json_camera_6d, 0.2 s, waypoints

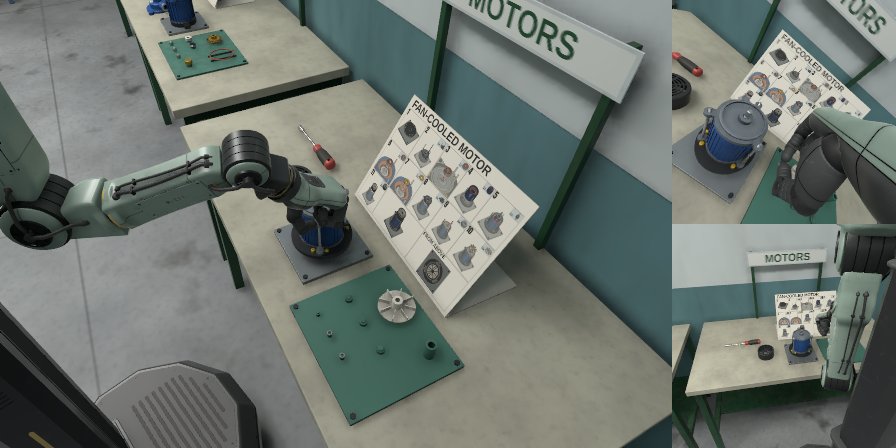R -34 8 913, 1 70 72, 88 -35 33, 0, tips 22 44 129, 25 67 131, 8 54 76, -13 52 67. Base. Camera 835, 0 -69 -72
{"arm": {"position": [-0.034, 0.008, 0.913], "rotation": [-0.484, -0.623, 0.614, 0.875, -0.352, 0.331], "gripper": 0.000, "thumb": [0.022, 0.044, 0.129], "index": [0.025, 0.067, 0.131], "middle": [0.008, 0.054, 0.076], "ring": [-0.013, 0.052, 0.067]}, "base": [0.000, 0.000, 0.000]}

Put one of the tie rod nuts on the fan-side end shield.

{"arm": {"position": [-0.033, -0.038, 0.932], "rotation": [-0.731, -0.493, 0.471, 0.682, -0.527, 0.507], "gripper": 0.000, "thumb": [0.023, 0.051, 0.125], "index": [0.026, 0.060, 0.127], "middle": [0.008, 0.053, 0.077], "ring": [-0.013, 0.051, 0.068]}, "base": [-0.001, 0.000, 0.000]}
